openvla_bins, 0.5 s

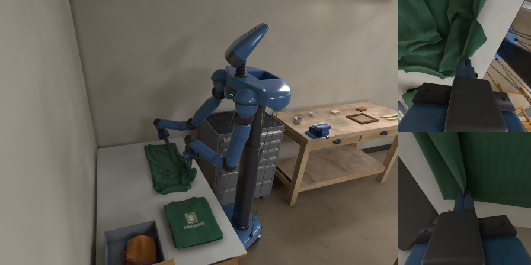R -280 95 2283, 31 80 52, -92 39 -5, 4. L -71 248 1869, -3 88 48, 93 -15 32, 3. Base. Camera 1206, 3 -88 -48

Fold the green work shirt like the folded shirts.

128 128 128 128 128 128 11 85 124 110 128 144 134 10 128 128 128
